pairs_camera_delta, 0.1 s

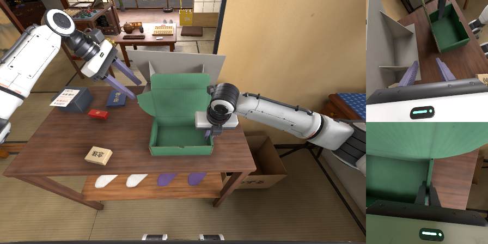R 103 60 593, 0 46 89, 100 -1 1, 9. L -185 -128 558, 53 47 70, -14 87 -48, 60. Base. Head 0 50. Camera 1276, 0 -64 -77

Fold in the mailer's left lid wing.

R: position x=+0 y=+0 z=+0 rotation rx=+0.0 ry=+0.1 rz=+0.0 grip=-3 | L: position x=+0 y=-1 z=+12 rotation rx=-1.9 ry=+0.5 rz=-3.6 | base forward=+0 left=+0 turn_left=+0.0 | head pan=-0.2 tilt=-0.1
